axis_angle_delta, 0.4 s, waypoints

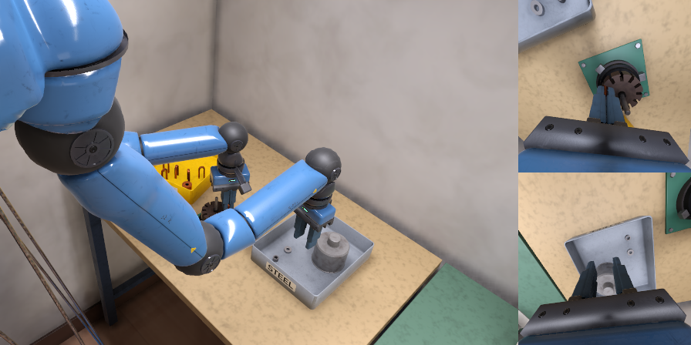R 567 -260 1015, 1 0 -100, 10 100 0, 31. L 543 -14 957, 0 0 -100, -87 49 0, 5. Base. Camera -97 -648 1810, 59 50 -63, 70 -71 10

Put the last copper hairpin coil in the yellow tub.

right position: 0.0 0.0 0.0
left position: 0.0 0.4 5.5; rotation: -0.77 0.56 0.31 0.1; gripper: 0.0
base: 0.0 0.0 0.0
